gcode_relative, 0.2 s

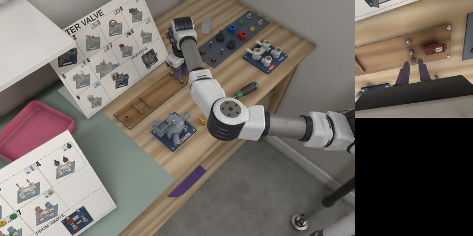R 828 73 47, 0 1 -100, 0 -100 -1, 23. Base. Camera 299 631 931, 38 -39 -84, -71 -70 0

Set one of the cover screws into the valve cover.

G91 G1 X-2.8 Y1.4 Z-13.1 A0.0 B0.0 C0.0 S0.0
